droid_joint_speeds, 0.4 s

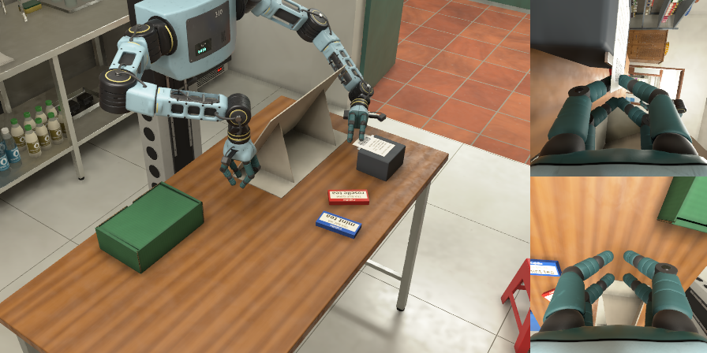R joints 95 62 -103 103 90 -81 -153, 472 -292 940, 0 1 -100, -97 -23 0, 12, tips 19 -14 131, 19 14 131, -19 14 131, -19 -14 131. L joints 45 49 -77 66 -3 46 -122, 566 178 856, 44 -87 -20, 10 -18 98, 0, tips 19 6 130, 19 -5 131, -19 -6 130, -19 4 130. Torso joints 715. Base. Camera 1348 -1321 1984, -48 63 -61, 79 61 0

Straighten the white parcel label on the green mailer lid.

[0.00, 0.00, 0.00, 0.00, 0.00, 0.00, 0.00, 0.89, 0.000, 0.000, 0.000, 0.000, 0.000, 0.000, 0.000, 0.000, 0.000, 0.000, 0.000, 0.000, 0.13, 0.25, 0.00, 0.41, -0.06, -0.17, 0.21, 1.00, 0.000, 0.000, 0.000, 0.000, 0.000, 0.000, 0.000, 0.000, 0.000, 0.000, 0.000, 0.000, 0.000, 0.000, 0.000, 0.000]
